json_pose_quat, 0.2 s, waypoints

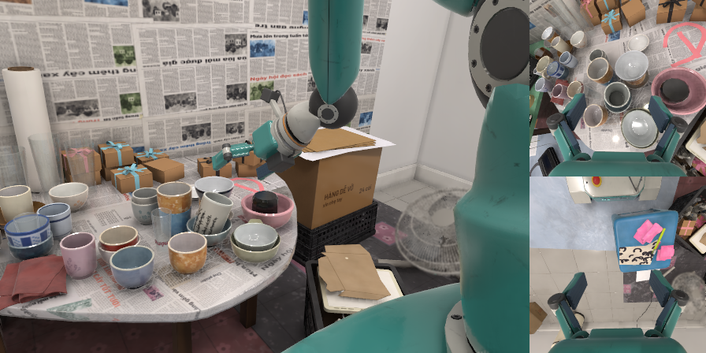R 439 10 666, 0 0 -100, 0 100 0, 96. L 194 691 547, -26 71 -65, 93 0 -37, 96. Camera -156 153 803, 56 73 -38, 80 -59 5
{"right": {"position": [0.439, 0.010, 0.666], "rotation": [0.001, 0.000, -1.000, 0.000], "gripper": 0.096}, "left": {"position": [0.194, 0.691, 0.547], "rotation": [0.390, -0.693, -0.589, -0.146], "gripper": 0.096}}

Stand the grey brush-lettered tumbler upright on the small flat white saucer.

{"left": {"position": [0.186, 0.699, 0.530], "rotation": [0.392, -0.689, -0.590, -0.155], "gripper": 0.080}}
